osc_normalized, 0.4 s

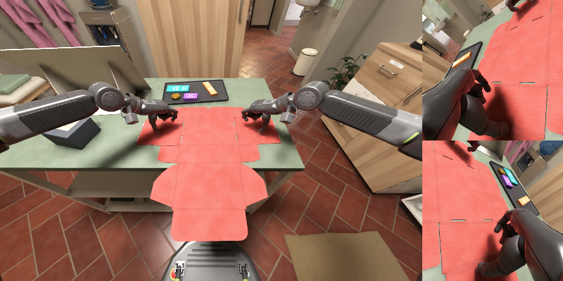R 577 -166 32, 7 10 -99, 61 78 12, 40, tips 15 6 125, 15 78 113, 6 44 74, -10 40 66, -22 39 59. L 573 184 33, 8 -9 -99, -63 77 -12, 41, tips 15 -5 125, 16 -78 111, 6 -43 74, -10 -40 66, -22 -39 59. Base. Head 0 41. Camera 168 0 443, 62 0 -78, 1 -100 0

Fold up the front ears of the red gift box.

[0.235, 0.000, -0.024, 0.002, 0.002, 0.406, 0.46, 0.009, 0.099, -0.080, 0.007, -0.035, -0.017, 0.000, 0.000, 0.001, 0.000, -0.003, 0.007, 0.000, 0.000, 0.000, 0.238, 0.001, -0.024, 0.002, 0.000, -0.405, 0.47, 0.006, -0.111, -0.093, 0.003, 0.031, -0.008, 0.000, 0.000, 0.000, 0.000, 0.000, 0.000, 0.000, 0.000, 0.000, 0.000, 0.000, 0.000, 0.000, 0.000]
